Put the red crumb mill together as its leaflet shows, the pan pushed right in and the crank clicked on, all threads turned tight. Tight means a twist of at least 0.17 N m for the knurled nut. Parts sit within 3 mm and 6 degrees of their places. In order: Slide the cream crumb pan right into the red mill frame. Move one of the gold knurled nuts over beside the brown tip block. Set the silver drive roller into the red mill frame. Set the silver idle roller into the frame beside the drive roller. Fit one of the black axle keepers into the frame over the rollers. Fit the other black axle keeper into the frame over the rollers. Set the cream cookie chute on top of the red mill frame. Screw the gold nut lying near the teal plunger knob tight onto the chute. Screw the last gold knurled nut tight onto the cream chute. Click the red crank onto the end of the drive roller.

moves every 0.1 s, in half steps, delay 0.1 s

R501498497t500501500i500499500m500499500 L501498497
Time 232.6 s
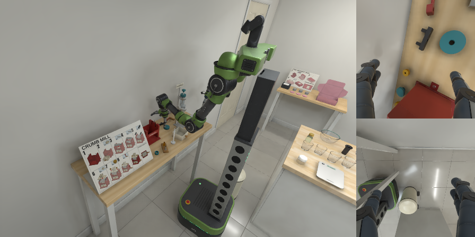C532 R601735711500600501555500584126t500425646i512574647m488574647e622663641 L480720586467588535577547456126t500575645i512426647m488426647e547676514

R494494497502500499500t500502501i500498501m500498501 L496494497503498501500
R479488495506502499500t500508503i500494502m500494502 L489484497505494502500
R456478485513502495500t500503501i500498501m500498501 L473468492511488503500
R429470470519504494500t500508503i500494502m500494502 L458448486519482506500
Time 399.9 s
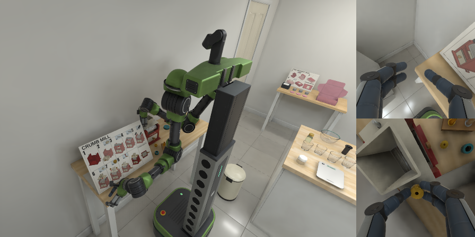C532 R453702539493599509542511410017t500483644i512516646m488518646e537691535 L433734402437577487480500598032t500525645i512476646m488476647e513701467

Rt500498500i500502500m500502500
Rt500497500i500504500m500503500
Rt500496500i500504500m500504500
Rt500497500
Rt500497500i500503500m500501500
hold
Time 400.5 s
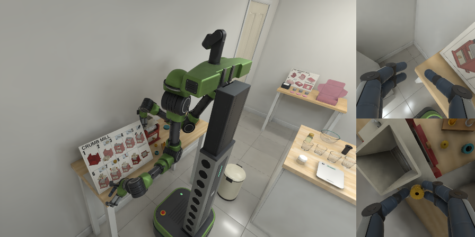C532 R453702539494599509543511410026t500479644i512521646m488523646e537691535 L433734402437577487480500598032t500525645i512476646m488476647e513701467

R504498499497496500500t500498501i500502501m500500501
R504498499496490498500t500498501
R504496499495480496500m500501500
R505494496493472493500
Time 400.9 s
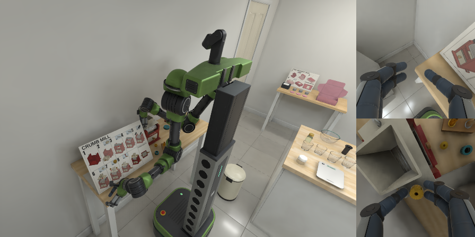C532 R453702539494600507546509412029t500477645i512523647m488523647e538691536 L433734402437577487480500598032t500525645i512476646m488476647e513701467

R505494496491466491500
R505494496491466491500
R506494498494472495500
R507496500496480495500
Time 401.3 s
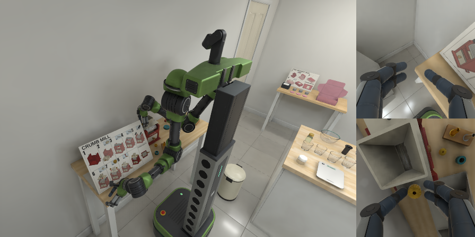C532 R453702538498600502563502422029t500476645i512523647m488523646e538691537 L433734402437577487480500598032t500525645i512476646m488476647e513701467

R522498504498488497500
R538498505
R547498493
R544500478
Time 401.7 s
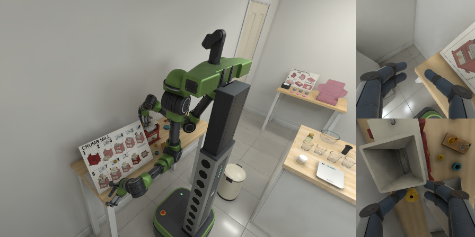C532 R457701539500600500568500427032t500474646i512523647m488523646e540692538 L432734402437577487480500598032t500525645i512476646m488476647e513701467

R525500460
R504500450t500504499
R477498455t500505499
R455498466t500504499
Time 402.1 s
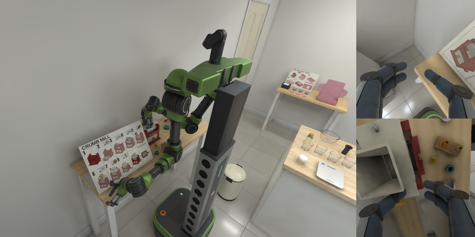C532 R461701533500600500567500426026t500480644i512523647m488523646e542693536 L433734403437576487480500598032t500525645i512476646m488476647e513701467

R448500493
R452502520t500495502
R476502542t500493502
R500502554t500491502
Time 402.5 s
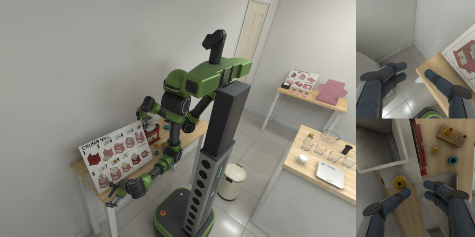C532 R452701532500600500568500427024t500482644i512523647m488523646e537691536 L432735402437577487480500598032t500525645i512476646m488476647e513701467

R530500548t500491502
R548500532t500495501
R550498501
R542500477t500501500
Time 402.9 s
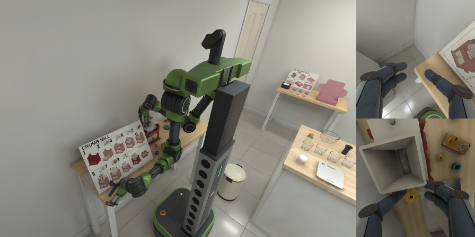C532 R457701539500600500568500427033t500473646i512523647m488523646e540692538 L433734403437577487480500598032t500525645i512476646m488476647e513701467

R521500458t500503500
R500500453t500504499
R475498459t500505499
R455498466t500506499
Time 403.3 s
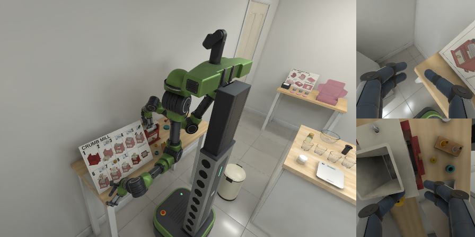C532 R462702534501600501566500425032t500474646i512523647m488523646e542693536 L433734403437576487480500598032t500525645i512476646m488476647e513701467

R441498481t500504499
R445502510t500496501
R468504538t500492502
R497502554t500490503
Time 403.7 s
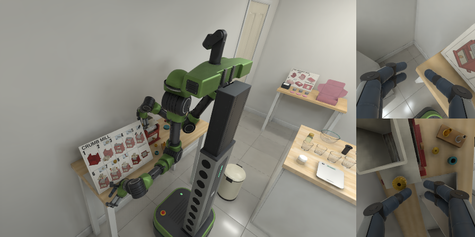C532 R453701531500600500568500427022t500484643i512523647m488523646e537691535 L433735401437577487480500598032t500525645i512476646m488476647e513701467

R528500549t500490503
R549500534t500493502
R553500501t500498500
R542500477t500501500
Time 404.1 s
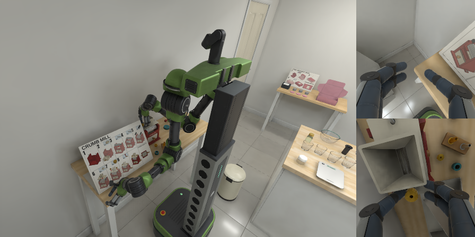C532 R459702539500600500568500427033t500472647i512523647m488523646e542693538 L433734403437577487480500598032t500525645i512476646m488476647e513701467

R519500459t500503499
R499500454t500504499
R476498460t500505499
R454498467t500504499
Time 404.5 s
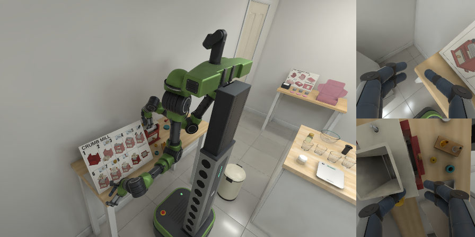C532 R462702534500600501567500426030t500476645i512523647m488523646e543694537 L433734403437576487480500598032t500525645i512476646m488476647e513701467

R445500493
R452502520t500494502
R476502542t500492502
R500502554t500491502
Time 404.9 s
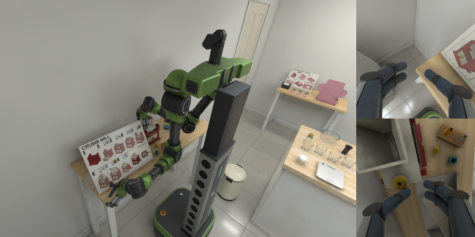C532 R452701532500600500568500427025t500481644i512523647m488523646e537691536 L432735401437577487480500598032t500525645i512476646m488476647e513701467

R528500549t500491502
R548500532
R550498501
R542500477t500502500
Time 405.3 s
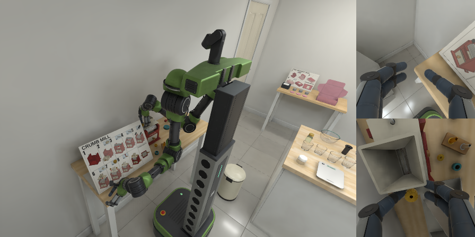C532 R457702539500600500568500427033t500472646i512523647m488523646e540692538 L433734403437577487480500598032t500525645i512476646m488476647e513701467

R521500460t500503499
R500500453t500505499
R475500459
R455498466t500505499
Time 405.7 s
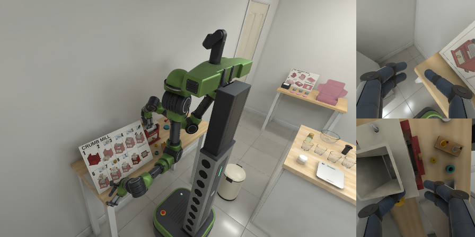C532 R461702533500600500567500425027t500478645i512523647m488523646e542693536 L433734403437576487480500598032t500525645i512476646m488476647e513701467

R446500490
R451502518
R473502542t500493502
R498502556t500491503
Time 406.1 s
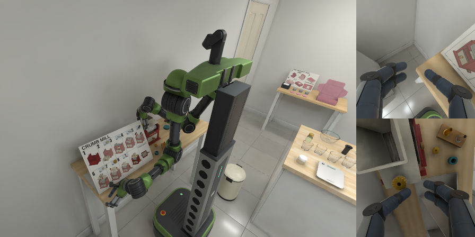C532 R453702531500600500568500427023t500483643i512523647m488523646e538691535 L433735401437577487480500598032t500525645i512476646m488476647e513701467

R529500551t500490503
R554502537t500494502
R556498506
R545498480t500502499
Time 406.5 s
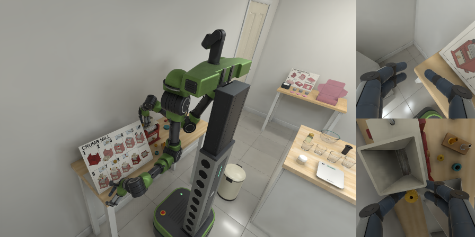C532 R459702539500600500568500427034t500472647i512523647m488523646e542693538 L433734403437577487480500598032t500525645i512476646m488476647e513701467

R517500458t500503499
R494500450t500503499
R469500458t500502499
R451498466
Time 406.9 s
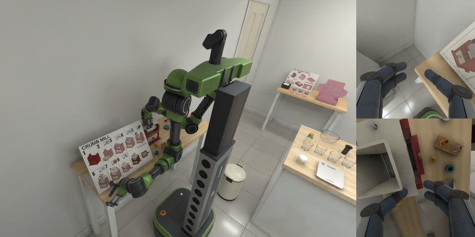C532 R461702532500600500567500426025t500480644i512523647m488523646e542693536 L433734402437576487480500598032t500525645i512476646m488476647e513701467

R446502494t500495501
R454502518t500493502
R479502542t500493502
R504500554t500493502
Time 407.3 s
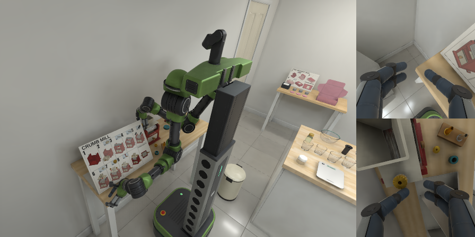C532 R452702533500600500568500427029t500476645i512523647m488523646e537691536 L432735402437577487480500598032t500525645i512476646m488476647e513701467

R515498541t500496501
hold
Rt500501500
Rt500503500
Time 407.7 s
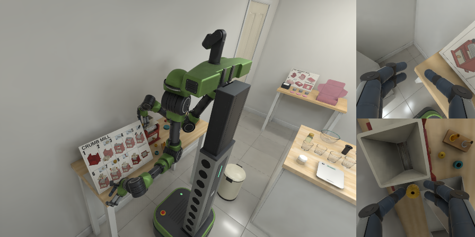C532 R454702538500600500568500427033t500473646i512523647m488523646e538692538 L433734403437577487480500598032t500525645i512476646m488476647e513701467

hold
Rt500503499
hold
R517498507t500502499
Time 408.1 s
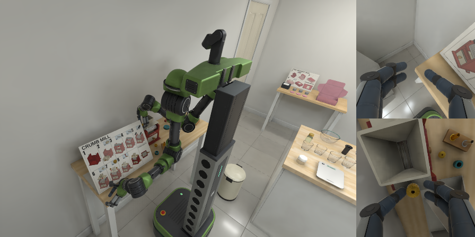C532 R454702538500600500568500427031t500475646i512523647m488523646e538691538 L432734402437577487480500598032t500525645i512476646m488476647e513701467

R538498515
R550500508t500502499
R551500492t500503499
R532500469t500502500
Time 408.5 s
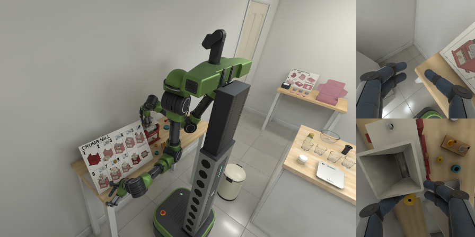C532 R460702539500600500568500427029t500476645i512523647m488523646e543694538 L433734402437577487480500598032t500525645i512476646m488476647e513701467

R506498454t500500501
R478498449
R455498456
R444500474t500495501
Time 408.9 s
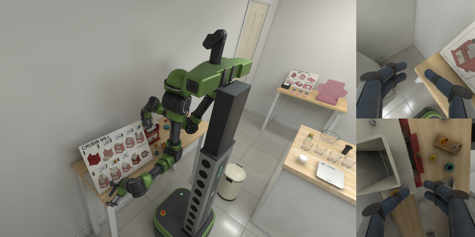C532 R459702531500600500568500426024t500482644i512523647m488523646e541693535 L433734402437576487480500598032t500525645i512476646m488476647e513701467

R446502504t500492501
R469502532t500492501
R498500551t500497500
R529498553t500501500
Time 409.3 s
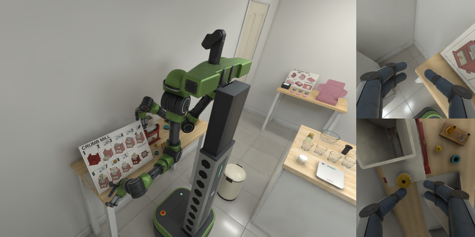C532 R452702533500600500568500427031t500474645i512523647m488523646e536690535 L432735402437577487480500598032t500525645i512476646m488476647e513701467

R551498542
R557498520
R551500495t500503500
R530500470
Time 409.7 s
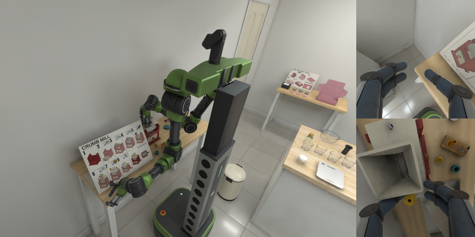C532 R460702539500600500568500427030t500475646i512523647m488523646e543694538 L433734402437577487480500598032t500525645i512476646m488476647e513701467

R505500452
R480498448
R454498454t500499500
R442500475
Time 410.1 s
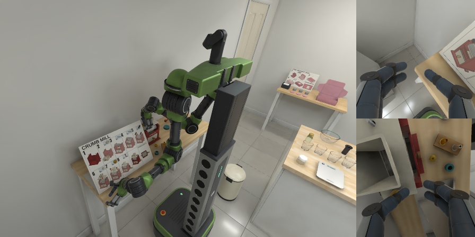C532 R460702532500600500568500426025t500481644i512523647m488523646e543694536 L433734403437576487480500598032t500525645i512476646m488476647e513701467

R445502503t500493501
R468502531t500492502
R498498551t500496501
R516498550498498501500t500502500i500498500m500499500
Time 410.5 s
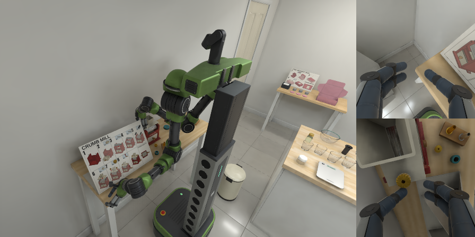C532 R452702534500600500568500427031t500474646i512523647m488523646e537691536 L432735402437577487480500598032t500525645i512476646m488476647e513701467

R516498533500494503500t500507498i500495499m500496499
R507498513501486502500t500512496i500492497m500492498
R499500506500476500500t500513496i500492497m500492498
R498500504500468500500t500500501i500503501m500501501
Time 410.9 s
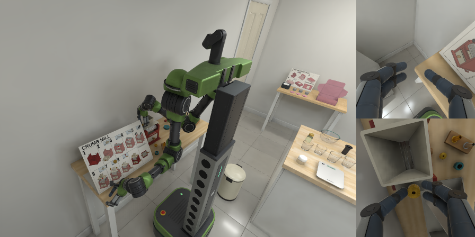C532 R453702538500600500572500430023t500478645i512517645m488519645e539692538 L433734402437577487480500598032t500525645i512476646m488476647e513701467

R498500504500464500500t500498501
R500500503501466502500i500506502
R501500504501474502500
R501500504500484500500
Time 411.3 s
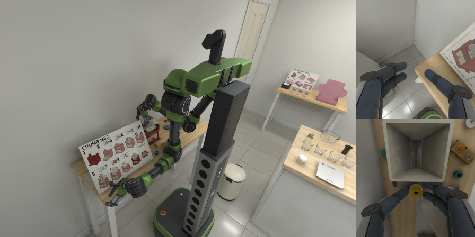C532 R453703539500600500585500448026t500478645i512521647m488521647e540693540 L433734402437577487480500598032t500525645i512476646m488476647e513701467

R500498503m500501500
hold
hold
Rt500505500i500495500m500495500
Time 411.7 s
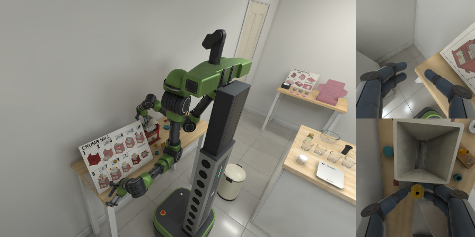C532 R452703539500600500587500451027t500477645i512521647m488521647e540693540 L433734402437577487480500598032t500525645i512476646m488476647e513701467

hold
Rt500505500i500495500m500495500
Rt500501500i500499500m500499500
Rt500506498i500495498m500494498
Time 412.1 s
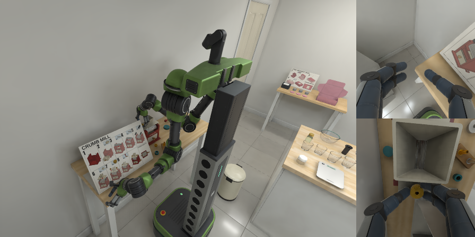C532 R452703539500600500587500451018t500482645i512516646m488519647e540693540 L433734402437577487480500598032t500525645i512476646m488476647e513701467

Rt500512494i500491496m500489495
Rt500509497i500494498m500491497
Rt500509496i500493497m500490496
R503498500500518500500t500513494i500490496m500487495
R503498500500550500500t500515494i500488496m500485495
R503498500500580500500t500515493m500484494
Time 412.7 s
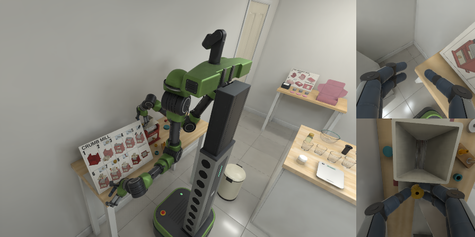C532 R452703539500600500584500445014t500485644i512514645m488518646e539692539 L433734402437577487480500598032t500525645i512476646m488476647e513701467

R503498500501594502500t500516493i500488495
R503498500501580502500t500508497i500494498m500492498
R502498499501550502500t500499500i500500499m500501500
Rt500498500i500502500m500502500
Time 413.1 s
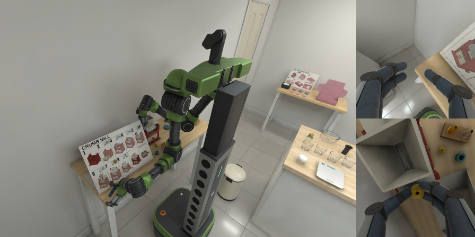C532 R453703539500600500551500414013t500485644i512514645m488517646e535690537 L433734402437577487480500598032t500525645i512476646m488476647e513701467

R500498500t500497500i500503500m500503500
Rt500498500
hold
R503498500500480500500
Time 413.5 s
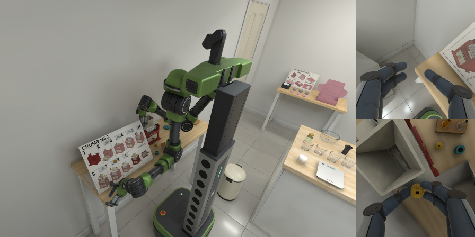C532 R452703539500600500543500409020t500482644i512518646m488520646e534689537 L433734402437577487480500598032t500525645i512476646m488476647e513701467

R503498500500448500500
R506500501500420500500
R504500502500406500500i500499499
R504498502501420502500
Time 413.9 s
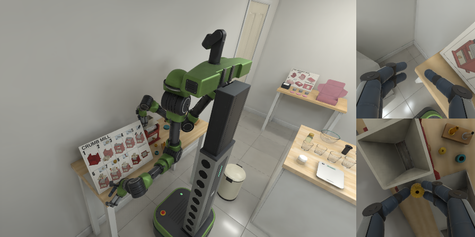C532 R452703539500600500569500428021t500482644i512519646m488521647e538692539 L433734402437577487480500598032t500525645i512476646m488476647e513701467

R503498500500452503500
R503498500
Rt500498501i500502501
Rt500502501i500499501m500495500
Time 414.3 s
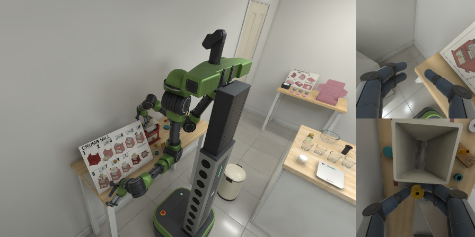C532 R452703539500600500587500451020t500482644i512518645m488521647e540693540 L433734402437577487480500598032t500525645i512476646m488476647e513701467

hold
Rt500503501i500497501m500495500
Rt500503501i500497501m500501500
Rt500504499i500498500m500496499
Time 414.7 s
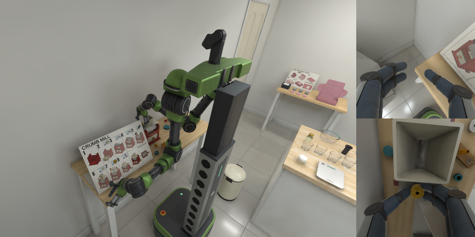C532 R452703539499600500587500450017t500483646i512516647m488519647e540693540 L433734402437577487480500598032t500525645i512476646m488476647e513701467

Rt500512495i500492497m500489496
R503500500500518500500t500515492i500490495m500485494
R504500499500550500500t500512494i500492496m500488495
R504498499500578500500t500511495i500492497m500487496
R503498500500594500500t500513495i500492497m500487496
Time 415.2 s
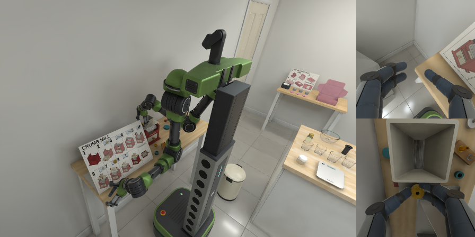C532 R452703539500600500577500436014t500485644i512515645m488517646e538692539 L433734402437577487480500598032t500525645i512476646m488476647e513701467

R502496499500582500500t500507498i500496499m500493498
R502496499500550500500t500501500i500499500m500500499
Rt500498500i500501500m500502500
Rt500497500i500503500m500503500
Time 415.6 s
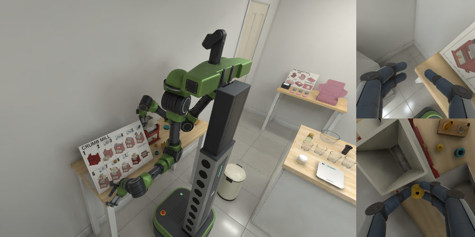C532 R453703539500600500545500411015t500484645i512515646m488518647e535690537 L433734402437577487480500598032t500525645i512476646m488476647e513701467

Ri500503500m500503500
Rt500498500
Rm500501500
Ri500501499
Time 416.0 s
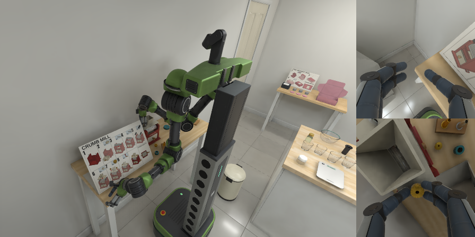C532 R452703539500600500543500410021t500481645i512519646m488521646e534689537 L433734402437577487480500598032t500525645i512476646m488476647e513701467

R504500502500482500500
R504500502500450500500
R504500502500420500500
R503498500501406502500t500499500
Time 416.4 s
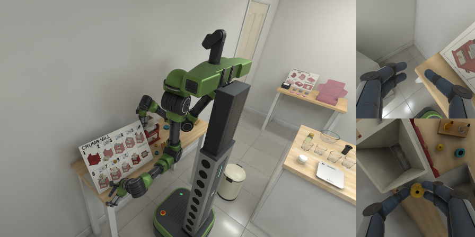C532 R452703539500600500558500419022t500481645i512520645m488521646e537691538 L433734402437577487480500598032t500525645i512476646m488476647e513701467

R503498500501420502500t500498500i500501501
R503498500500452503500t500497500
hold
Rt500498501i500501501
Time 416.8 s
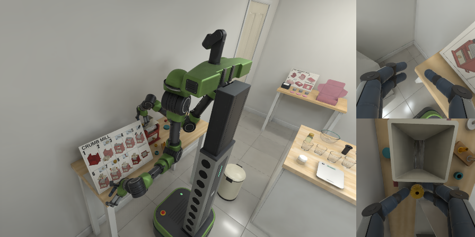C532 R452703539500600500586500449024t500479645i512520646m488521646e540693540 L433734402437577487480500598032t500525645i512476646m488476647e513701467

Rt500503500i500496500m500495500
R503498500500500500500i500496500
Rt500505500i500495500
Rt500504500i500496500m500501500
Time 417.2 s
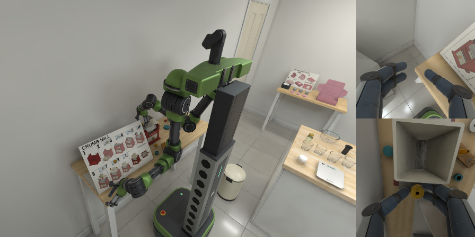C532 R452703539500600500587500451021t500480645i512518646m488519647e540693540 L433734402437577487480500598032t500525645i512476646m488476647e513701467

R503498500t500504500i500496500m500501499
Rt500508497i500494498m500492497
Rt500516492i500487494m500483494
Rt500517492i500486494m500482494
R503498500500518500500
